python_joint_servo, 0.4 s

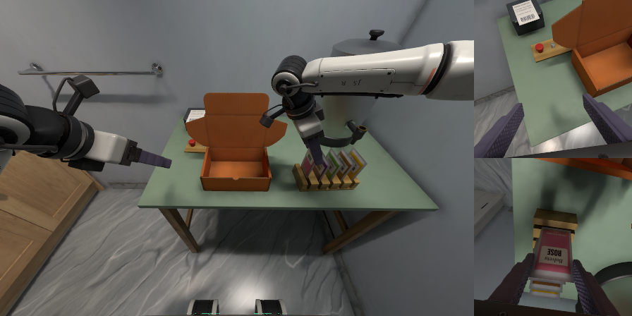R joints 109 24 -112 87 -89 103 -34, 507 -240 145, 3 -51 -86, 100 4 0, 64. L joints 41 51 -19 137 -117 106 39, 441 236 182, 54 -15 -83, -26 -96 0, 100. Torso joints 296. Base. Head 0 46. Camera 151 0 486, 70 0 -72, 0 -100 0
right.servo_j([1.895, 0.415, -1.949, 1.519, -1.556, 1.794, -0.601])
right.gripper.move(0.064)
left.servo_j([0.720, 0.890, -0.323, 2.397, -2.050, 1.850, 0.681])
left.gripper.move(0.100)
torso.move(0.296)
base.move(0.000, 0.000, 0.000)
head.move(0.000, 0.801)

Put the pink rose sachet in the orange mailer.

right.servo_j([1.961, 0.477, -1.860, 1.459, -1.361, 1.691, -0.687])
right.gripper.move(0.062)
left.servo_j([0.719, 0.890, -0.324, 2.398, -2.052, 1.849, 0.682])
